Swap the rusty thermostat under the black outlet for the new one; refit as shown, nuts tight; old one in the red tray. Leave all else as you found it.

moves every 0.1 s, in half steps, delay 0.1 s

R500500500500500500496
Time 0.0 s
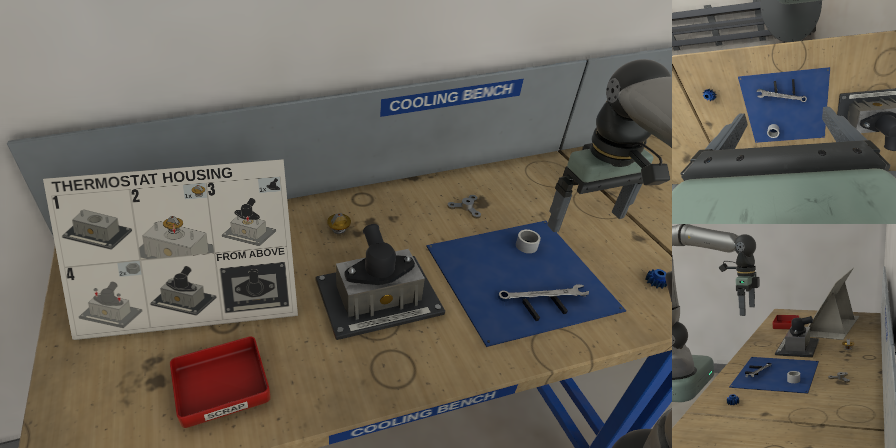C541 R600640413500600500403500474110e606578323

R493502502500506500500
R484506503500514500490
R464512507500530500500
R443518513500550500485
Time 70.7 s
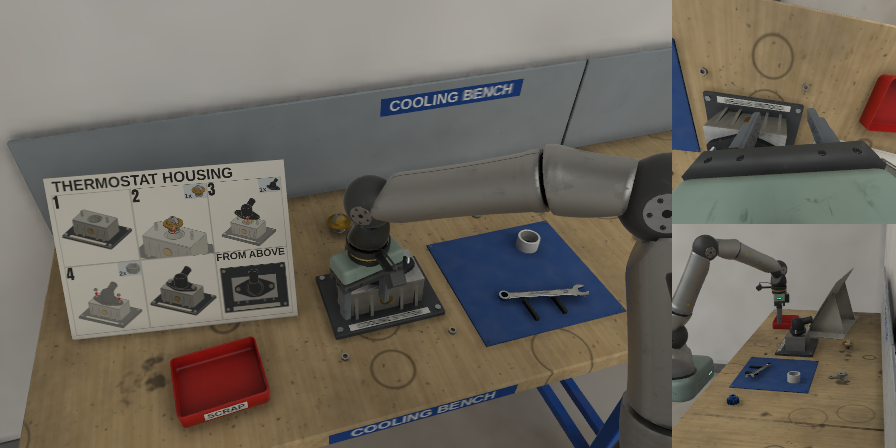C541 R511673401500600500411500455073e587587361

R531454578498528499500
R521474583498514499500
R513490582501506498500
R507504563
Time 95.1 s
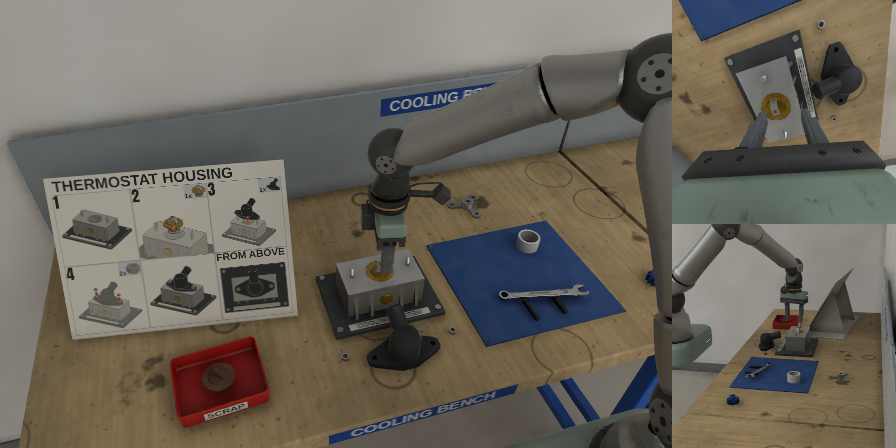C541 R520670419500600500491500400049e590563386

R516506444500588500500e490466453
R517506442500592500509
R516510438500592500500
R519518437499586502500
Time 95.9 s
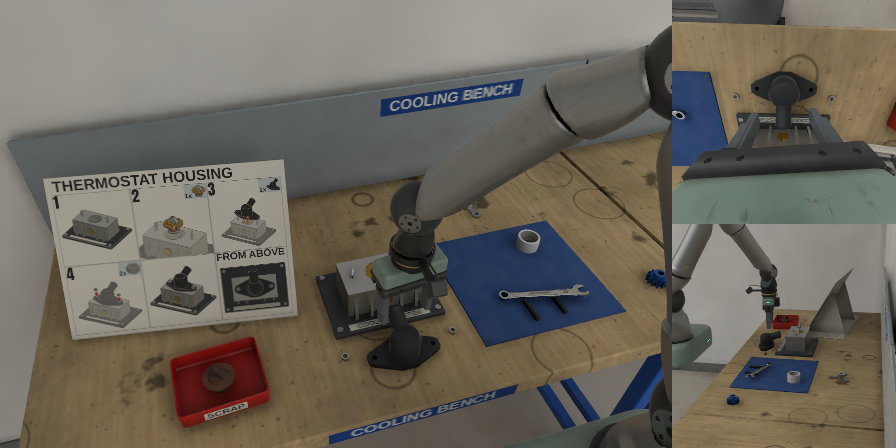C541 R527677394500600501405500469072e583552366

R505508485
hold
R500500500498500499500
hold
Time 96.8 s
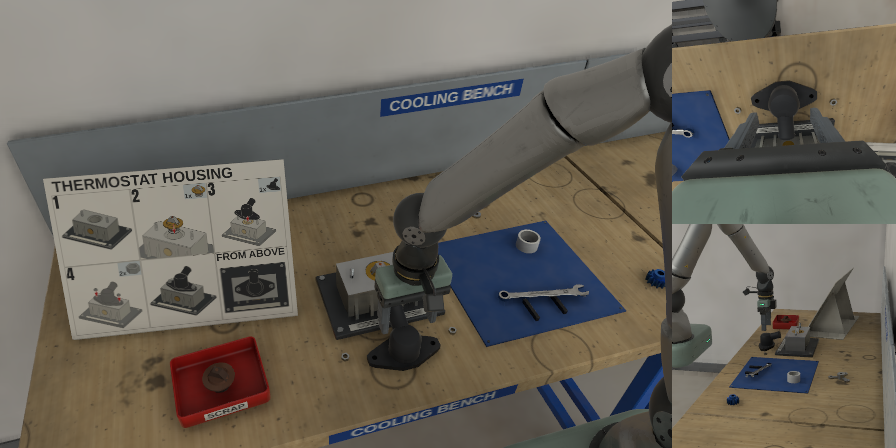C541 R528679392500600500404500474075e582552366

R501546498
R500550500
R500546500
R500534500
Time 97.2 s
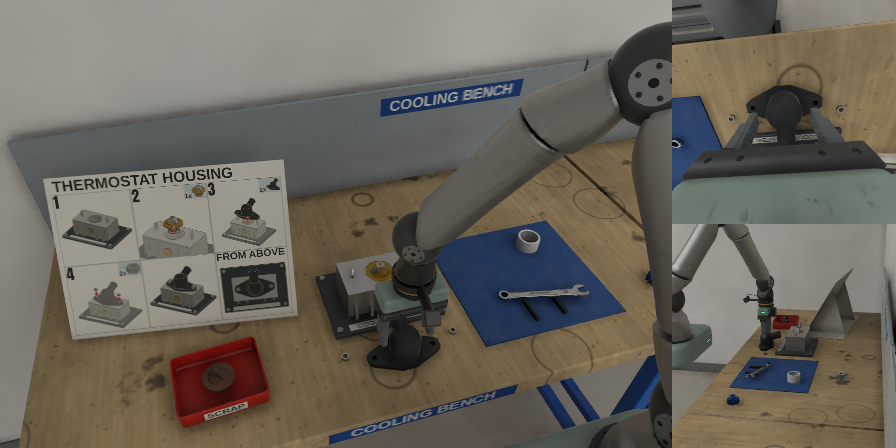C541 R528688392500600500404500474075e577556371

R500522500
R500510500
hold
hold
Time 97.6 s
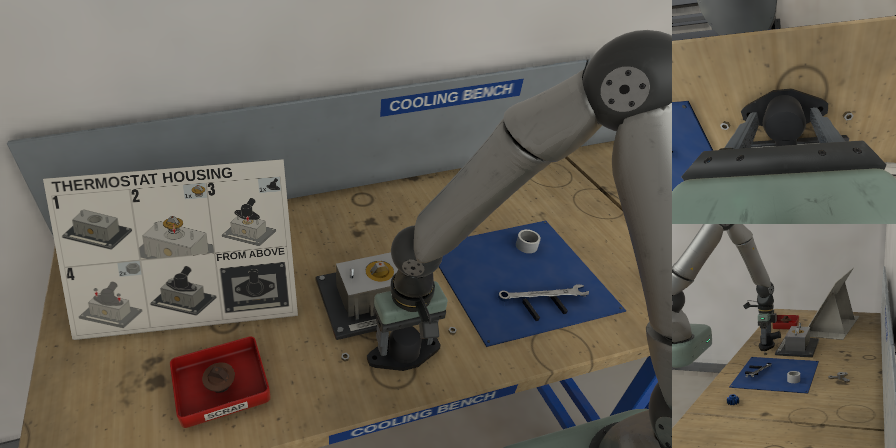C541 R528693392500600500404500474075e574559374

R500500500500500500460
R500500500500500500460
R500500500500500500460
R500500500500500500490
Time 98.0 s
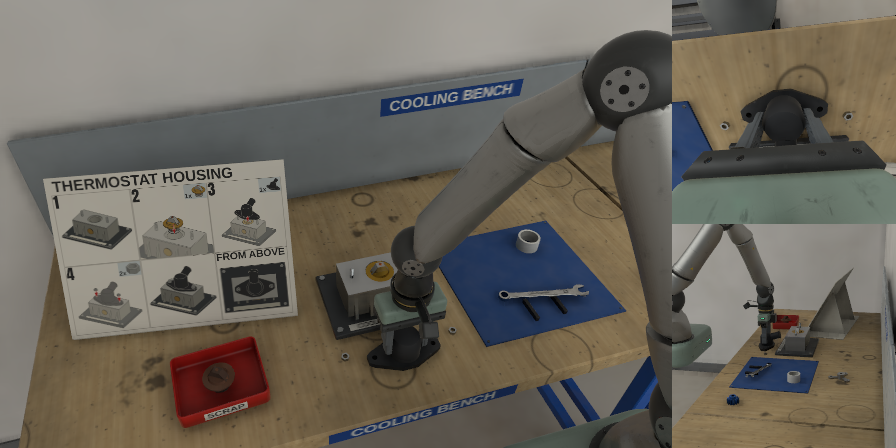C541 R528693392500600500404500474056e574559374

R500500500500500500490
R500500500500500500490
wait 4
R500490500
R500474500
R500450500e532476479
R499430502e542470468
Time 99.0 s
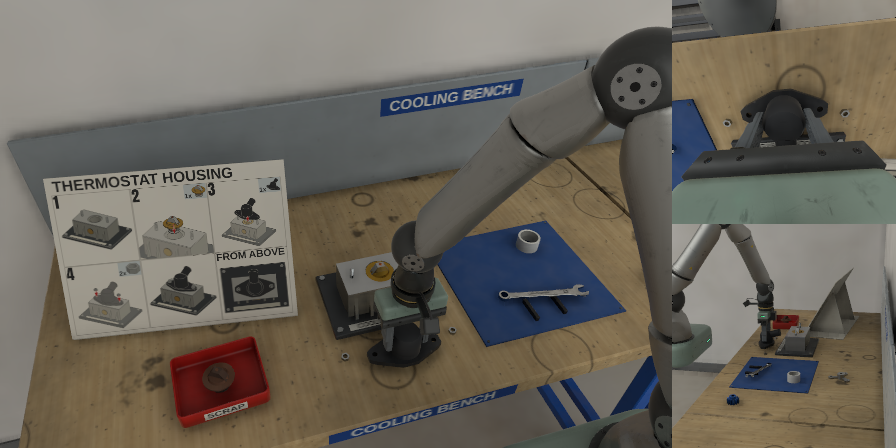C541 R528688392500600500404500474056e578556371

R499418502e543466457
R499416504
R496430518
R489446532
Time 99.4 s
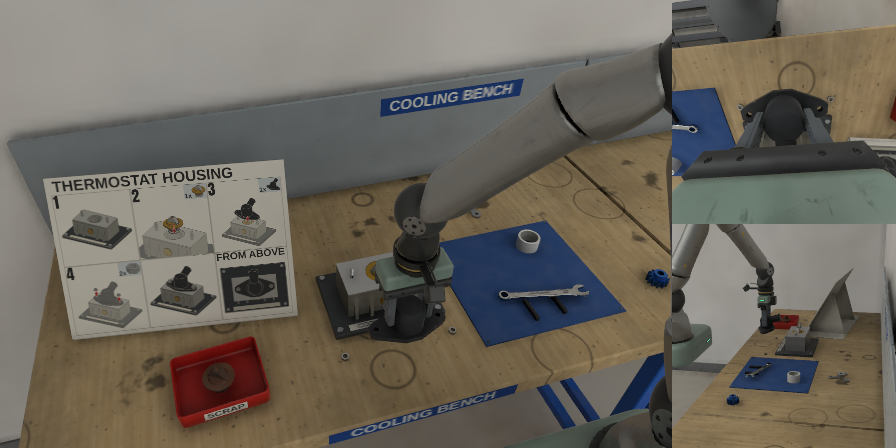C541 R528672393500600500404500474056e585550364

R484466549
R481482563
R478496581
R474500591
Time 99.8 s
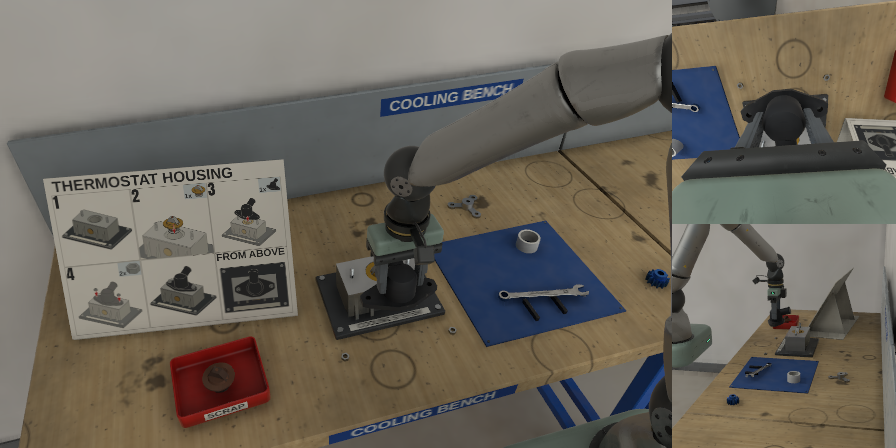C541 R524665405500600500404500474056e586551365

R475502589502500501500
R479502575
R485502552
R491500533
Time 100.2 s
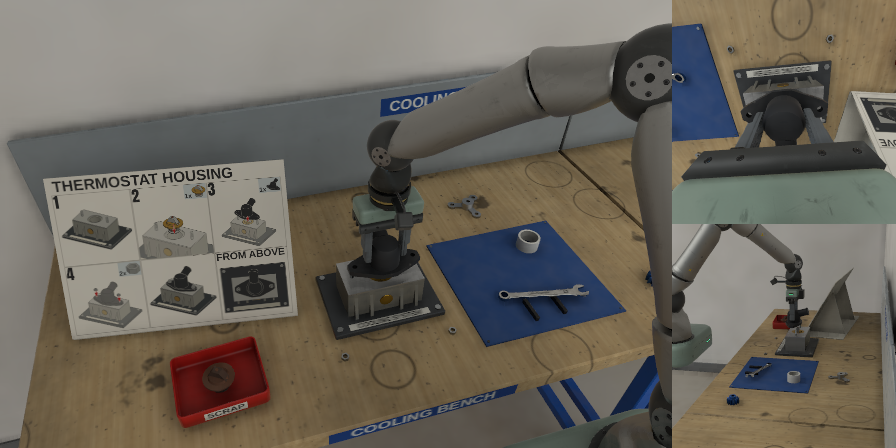C541 R519666423500600500404500474056e582560379

R497498516
hold
hold
R500506500
R498512499500502500500e501506511
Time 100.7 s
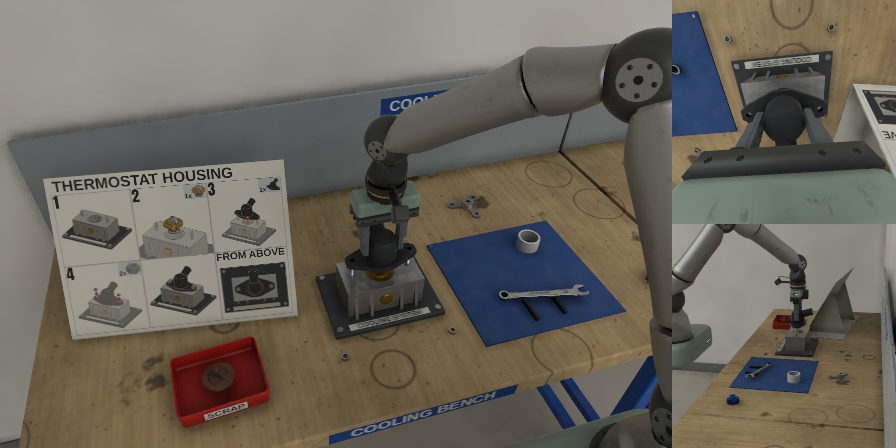C541 R519666425500600501404500474056e581560380

R498516499
R500518500
R501522498
R500522500
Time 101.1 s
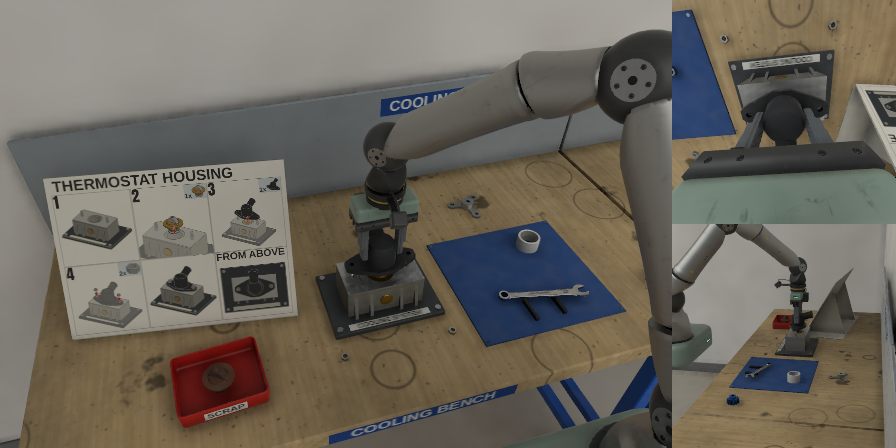C541 R518670425500600500403500475056e581562382

R500520500
R500518500
hold
R500502500
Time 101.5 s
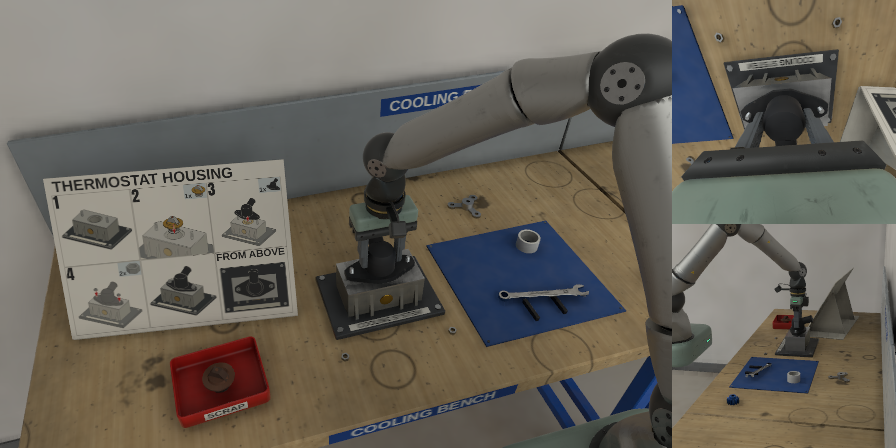C541 R519675426500600500403500475056e580564384

hold
hold
R500500500500500500518
hold
hold
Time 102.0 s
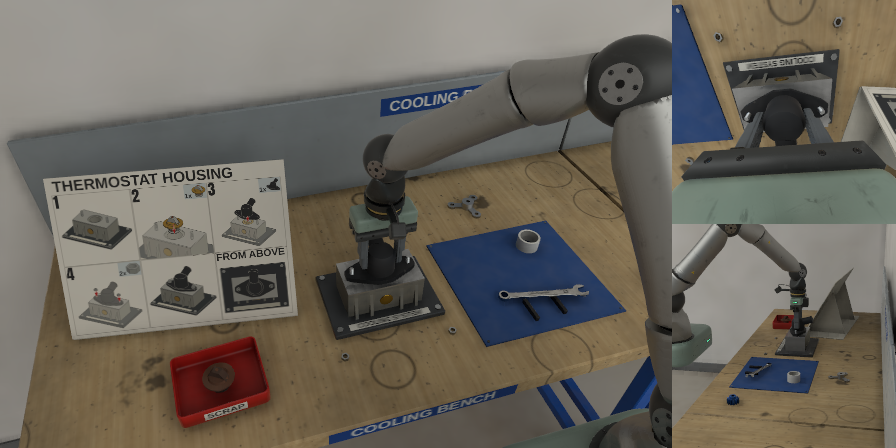C541 R519675426500600500403500475067e580564384

hold
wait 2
R504498489500498500500
R508494475500496500500
R512488456500492500500
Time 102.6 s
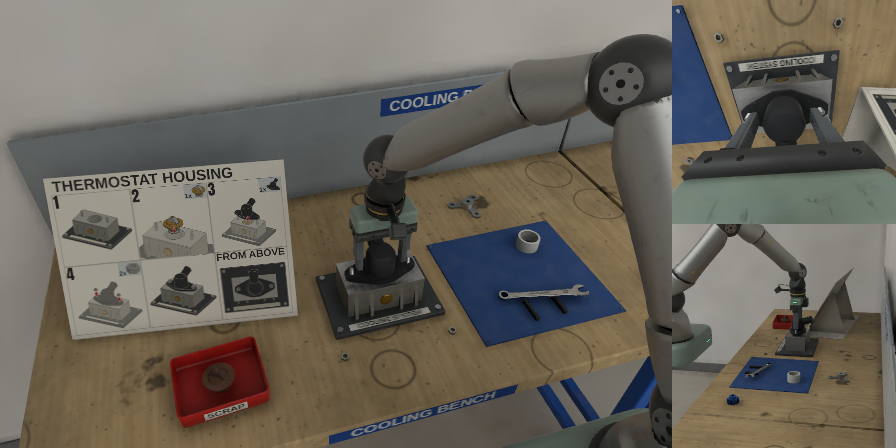C541 R519674424500600500404500474074e580562382

R516486440500488500496
R509490434500484500500
R498500434500480500487
R481514441500476500500
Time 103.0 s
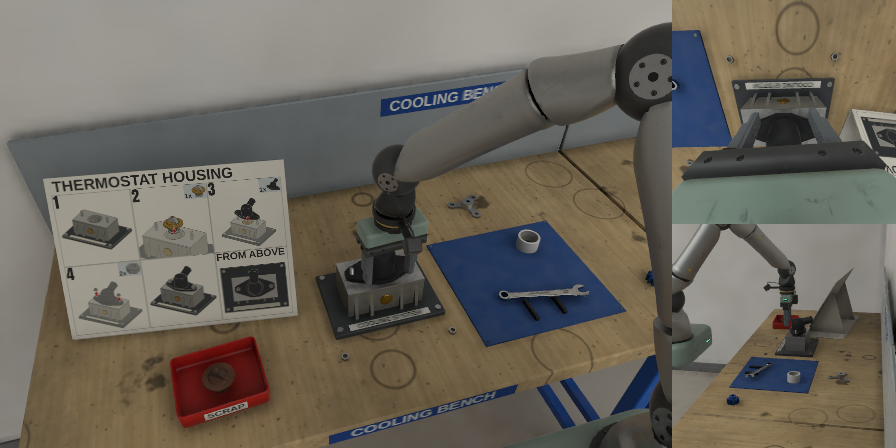C541 R521672413500600501406500465070e582557376

R463526446500472500483
R446540446498466499500
R438546446498464499486
R441544449500466500500e453534520
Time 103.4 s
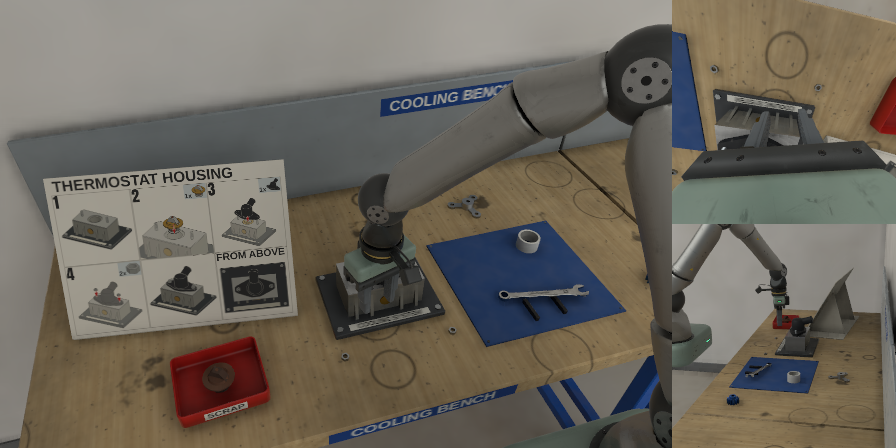C541 R512679399500600500418500443027e574560376

R449538456500470500495
R464528469500478500500
R477516482500486500500
R490508491
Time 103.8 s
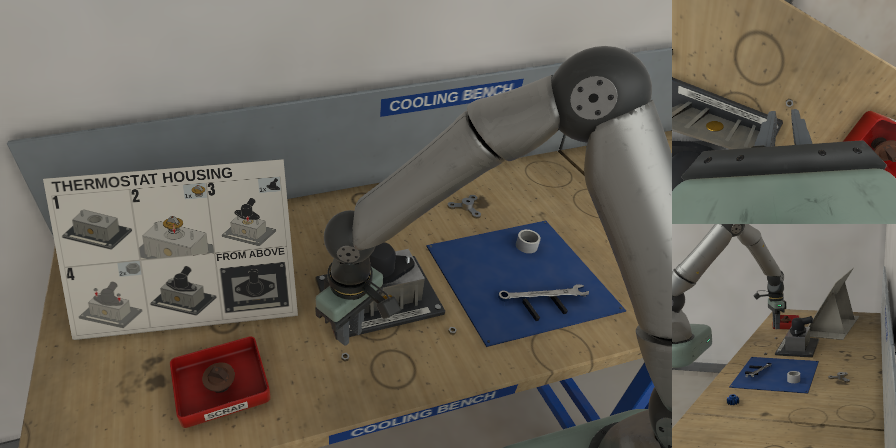C541 R502686390500600500431501428021e566566379

hold
hold
hold
R500510500
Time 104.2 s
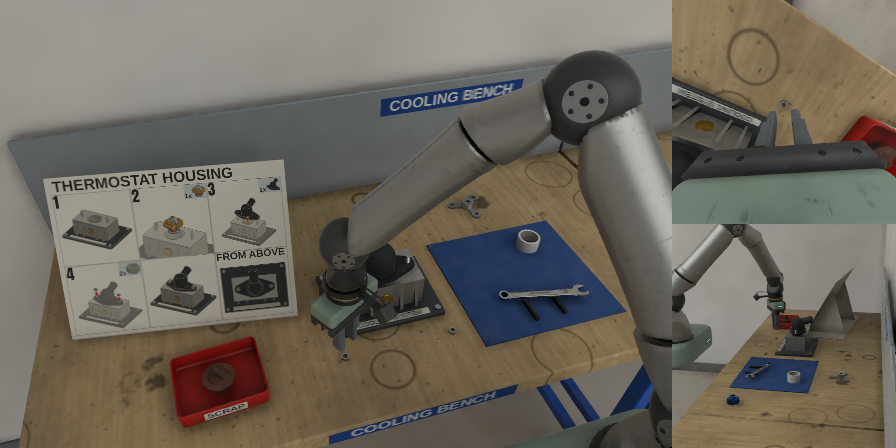C541 R501687390500600500432500427021e566566379

R500524500
R500542500500498500500
R502552501
R502542501
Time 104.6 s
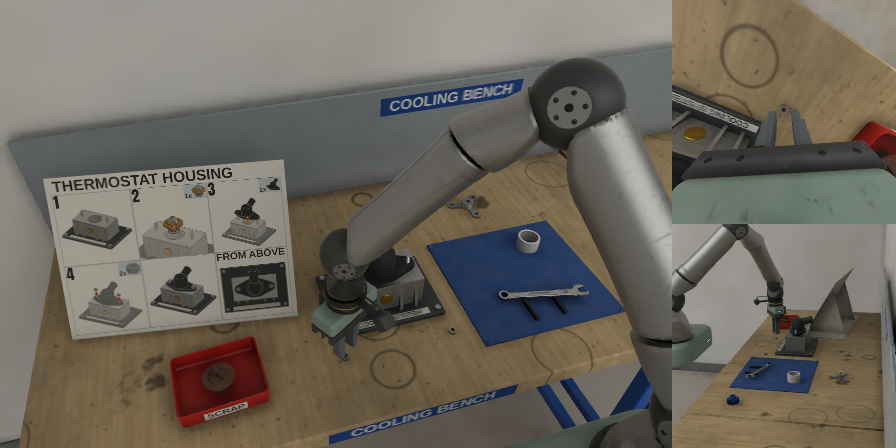C541 R501695390500600500433500426021e562570381

R500526500
R501512498
R500504500
hold
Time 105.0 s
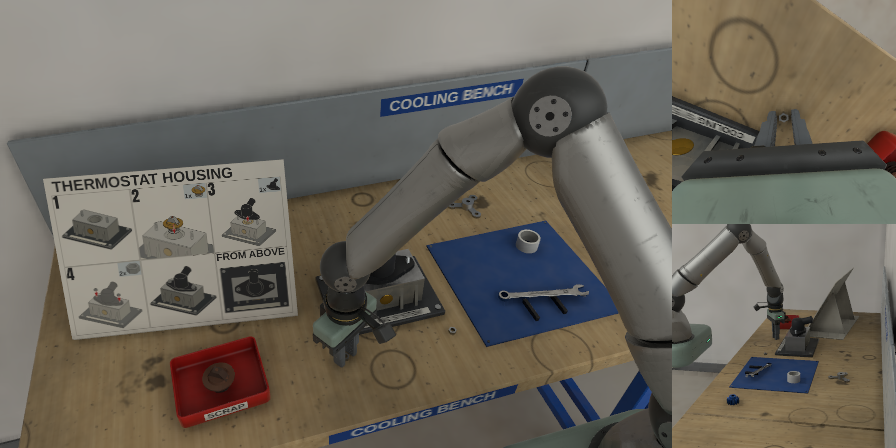C541 R502699389500600500433500426021e560572382

R500500500500500500479
hold
hold
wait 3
R500490500500488500500
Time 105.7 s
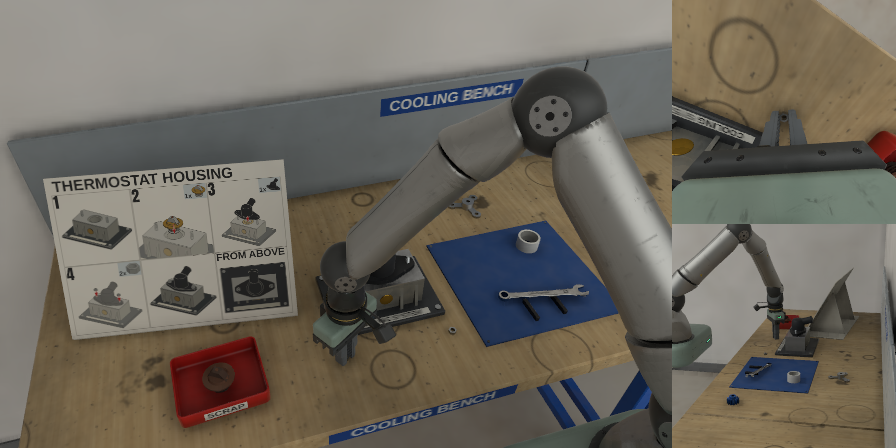C541 R502699389500600500433500426012e560572382

R500476500500474500500
R500454500500450500500
R501438504500426500500
R503432516500410500500e556490523
